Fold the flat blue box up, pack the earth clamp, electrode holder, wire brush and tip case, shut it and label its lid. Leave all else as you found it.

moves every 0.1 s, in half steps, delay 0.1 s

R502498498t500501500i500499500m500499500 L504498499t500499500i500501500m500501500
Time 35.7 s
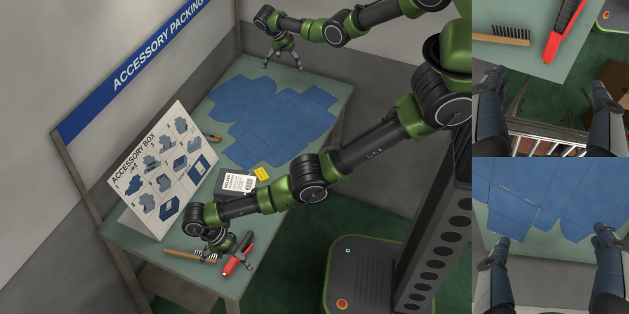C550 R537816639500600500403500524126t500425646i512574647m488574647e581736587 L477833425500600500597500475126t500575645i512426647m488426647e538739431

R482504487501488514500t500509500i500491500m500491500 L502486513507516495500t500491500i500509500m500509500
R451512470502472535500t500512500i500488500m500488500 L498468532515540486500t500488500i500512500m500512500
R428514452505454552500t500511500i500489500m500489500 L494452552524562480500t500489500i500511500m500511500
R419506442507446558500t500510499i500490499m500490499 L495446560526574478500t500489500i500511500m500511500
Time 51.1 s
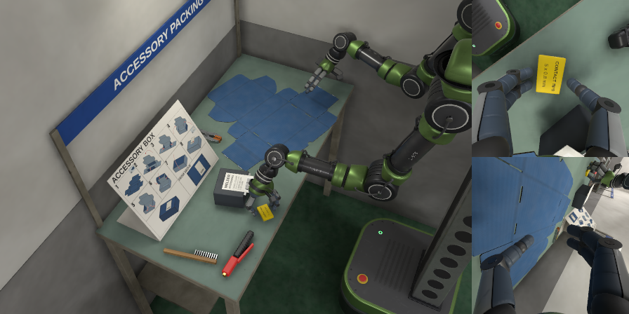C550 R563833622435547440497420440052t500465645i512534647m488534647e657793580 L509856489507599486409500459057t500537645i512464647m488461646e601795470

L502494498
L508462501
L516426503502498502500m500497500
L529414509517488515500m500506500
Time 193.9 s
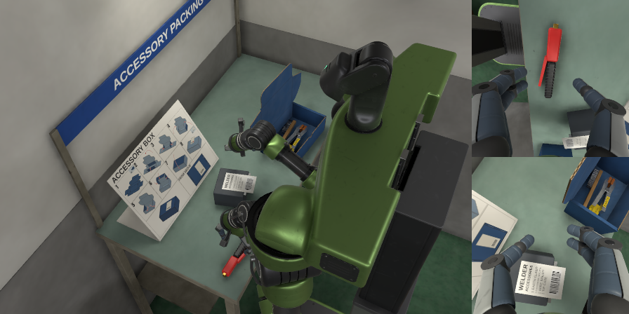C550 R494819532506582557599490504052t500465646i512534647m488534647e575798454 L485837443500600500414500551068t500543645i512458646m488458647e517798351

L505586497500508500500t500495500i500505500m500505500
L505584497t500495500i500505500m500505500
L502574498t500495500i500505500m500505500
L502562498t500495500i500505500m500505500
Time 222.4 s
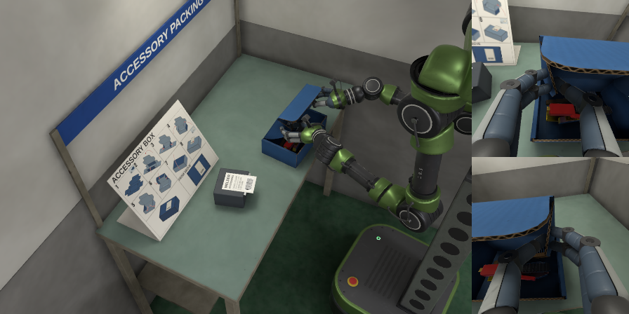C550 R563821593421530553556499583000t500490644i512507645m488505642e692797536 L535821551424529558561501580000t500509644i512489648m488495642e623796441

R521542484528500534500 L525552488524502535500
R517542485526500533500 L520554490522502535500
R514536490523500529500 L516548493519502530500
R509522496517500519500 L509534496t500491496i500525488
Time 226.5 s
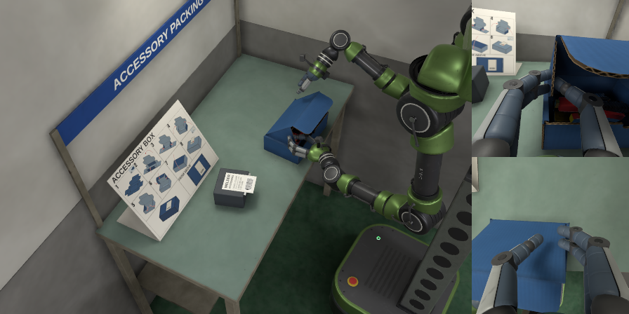C550 R550814599464593512543505590022t500480645i512519647m488519646e646792564 L539831549420500560560502580000t500510644i512495646m488494642e623796440

R486548467488504453500
R497546473
R503534482
R504518491
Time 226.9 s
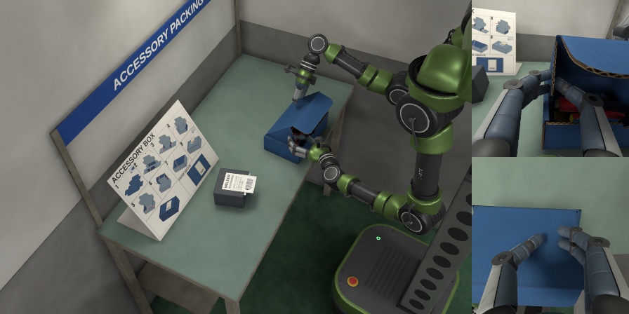C550 R548822594485598508545500589022t500480645i512519647m488519646e638789565 L539831549420501560560502580000t500510644i512496646m488494642e623796440

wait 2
Lt500493497i500519489
Lt500497499i500508497m500501500
Rm500499501 Lt500501500i500499500m500499500
Rm500498501 Lt500502500i500498500m500498500
Lt500503500i500497499m500496500
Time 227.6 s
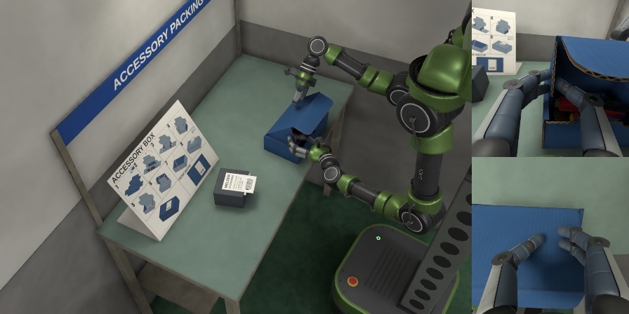C550 R548822594485598508545500589022t500480645i512519647m488520647e638789565 L539831549420500560560502580001t500512644i512494646m488493642e623796440

Lt500504500i500496500m500495501
Lt500512501i500482500m500485503
Lt500515501i500479501m500481504
Rm500499500 Lt500513501
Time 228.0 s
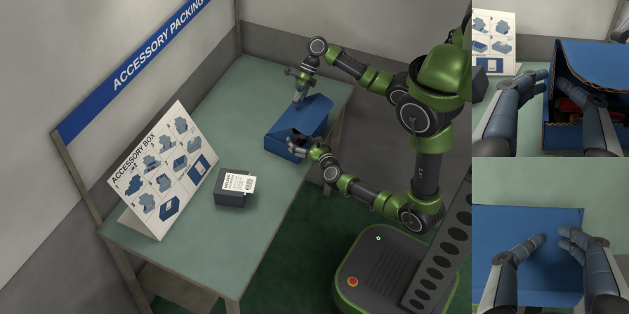C550 R548823594485599508545500589022t500480645i512519647m488519647e638789565 L539831549420500560560502580025t500522645i512480646m488481645e623796440

hold
hold
Lt500502500
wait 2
Rm500499499 L505500495
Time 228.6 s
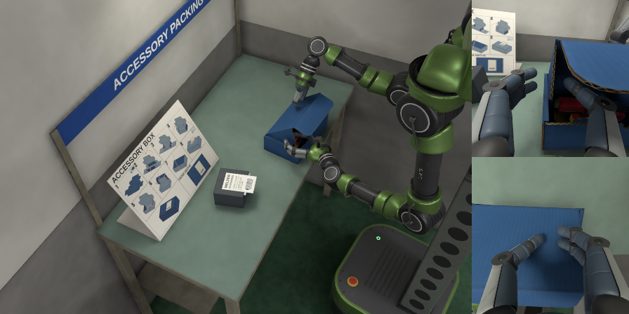C550 R548823594485599508545500589022t500480645i512519647m488519647e638789565 L539831549420500560560502580042t500530645i512471647m488472646e623796440

L538500470500502502500
L576500441497506504500
L599490427488520510500
L600476431478536518500
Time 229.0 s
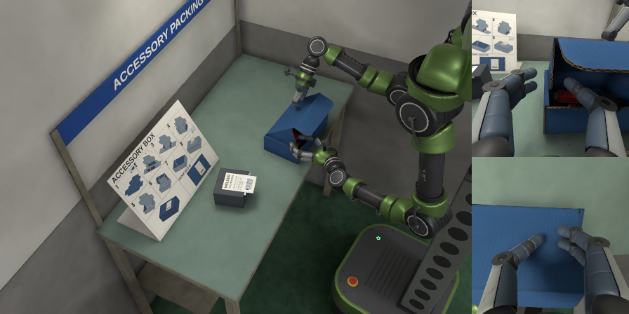C550 R548823594485599508545500589022t500480645i512519647m488519646e639789565 L549831542423500563563505577042t500530645i512471647m488472646e630793431

L595462449467548526500
L590454464454554530500
L580444484443554532500
Rm500500501 L560436507436550537500
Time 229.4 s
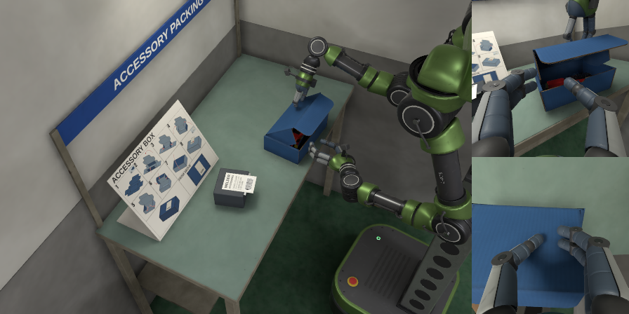C550 R548823594484598508545500589022t500480645i512519647m488519646e639789565 L565823536444507583580533551042t500530645i512471647m488472646e644787426

Rm500500501 L540432528435546543500
L523430543436540549500
L512430553437532555500
L509430563436520559500
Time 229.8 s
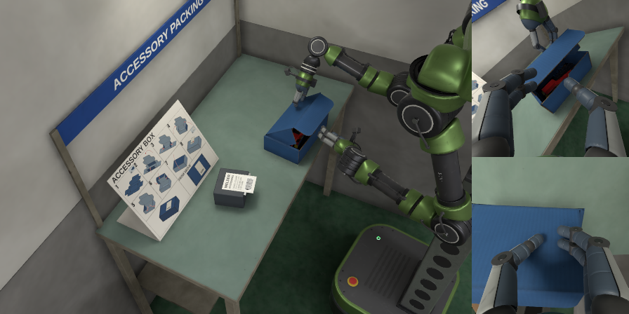C550 R548823594484598508545500589021t500480645i512519647m488518646e639789565 L571812542462528588574566511042t500530645i512471647m488472646e636790426

L501434571438504562500
Rm500501501 L489448579442484562500
L476464585446468559500
L468482584454456552500
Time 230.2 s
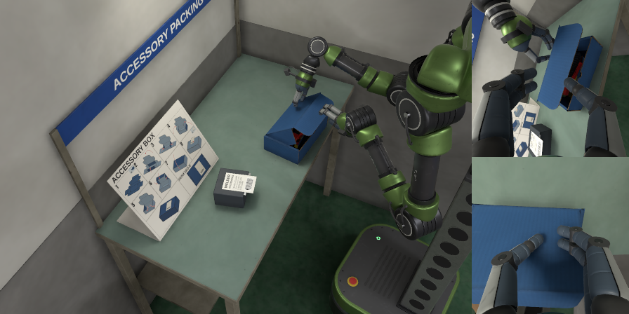C550 R548823594485598508545500589022t500480645i512519647m488519647e639789565 L569804555446542573547587484042t500530645i512471647m488472646e614797441

Rm500501500 L468492571462456542500
L482496543477468526500
L492496519
hold
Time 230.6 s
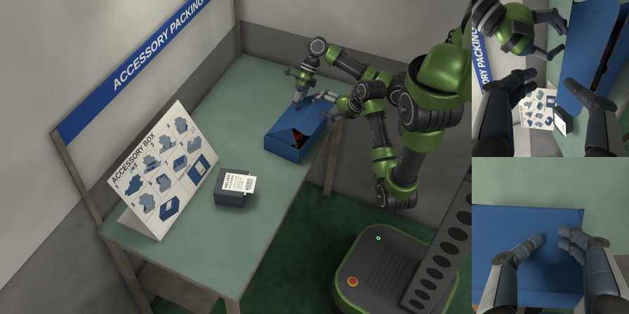C550 R548823594484598508545500589021t500480645i512519647m488517646e639789565 L564803564426541553534591477042t500530645i512471647m488472646e609798460

Rm500503501
hold
L500502498
R510500510 L503518515
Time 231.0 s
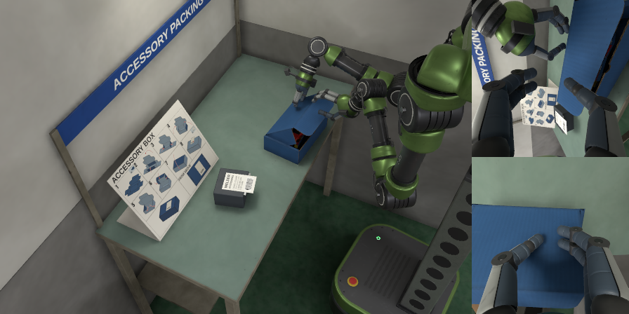C550 R548823594484598508545500589022t500480645i512519647m488519647e639789565 L564803564425541552534591477042t500530645i512471647m488472646e609798461

R520502522 L508536532498500500500
R522502522 L506548534498500498500
Rm500503501 L502550523497500495500
R509502504 L496546511495500493500
